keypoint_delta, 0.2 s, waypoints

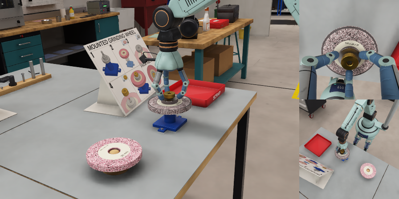R 49 361 964, -1 100 0, 79 0 62, 51, tips 0 -34 146, 29 17 146, -29 17 147. Base. Camera 476, -2 37 93, 100 5 0

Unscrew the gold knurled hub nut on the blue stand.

R500500499490500534510500469t500503500i498499500m503498500 B500500500
